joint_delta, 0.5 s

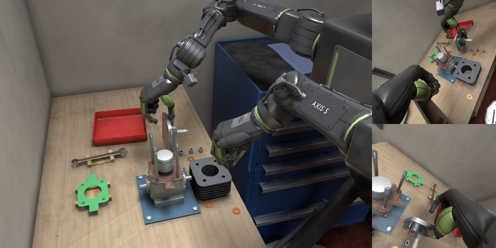R joints 104 78 -114 125 50 -63 71, 446 -341 153, 1 -1 -100, 98 -22 1, 28, tips 17 3 124, 21 49 117, 6 44 74, -10 40 66, -22 39 59. L joints 106 23 -101 127 62 -65 76, 366 -39 215, 1 0 -100, -78 62 0, 0, tips 15 -44 124, 24 -52 125, 6 -53 125, -10 -41 60, -22 -40 55. Torso joints 432. Base. Camera 666 440 706, -31 -76 -57, -93 38 0

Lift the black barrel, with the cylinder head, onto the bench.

R506511519512549406590492t500500500i498484487m500500500r500500500l500500500 L500500500501500500500501t501497499i499502500m500501500r500500500l500500500
